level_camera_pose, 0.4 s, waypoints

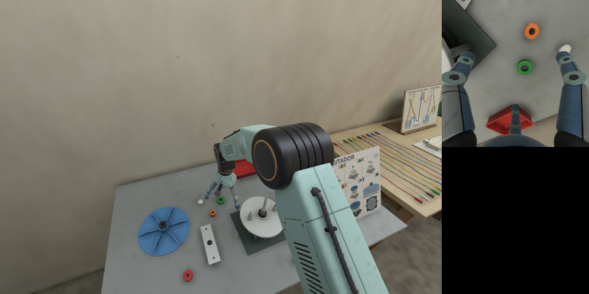R 18 648 491, 0 100 1, -64 0 77, 142, tips 0 -81 147, 70 41 147, -70 41 147. Base. Camera 721, 0 61 79, 100 0 0
R505662373500600501436500577142t500500500i500500500m500500500 B500500500

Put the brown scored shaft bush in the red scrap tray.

R505658373500600501436500577125t500512500i490494500m510494500
